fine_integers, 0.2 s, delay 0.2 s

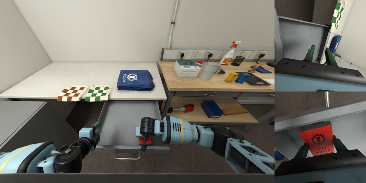R 391 -49 802, 21 0 -98, 0 100 0, 73. L 381 218 930, 85 -2 -53, 53 -3 85, 35. Base. Head 0 42. Camera 139 0 1415, 74 0 -67, 0 -100 0
39143,-4926,80162,-52,29293,-30,7344,38125,21826,93032,16367,15792,8872,3473,0,0,0,7,7321

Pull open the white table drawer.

38971,-4859,78194,-61,29282,-13,6388,38122,21832,93033,16374,15776,8848,3473,-8,-6,-1,-13,7321
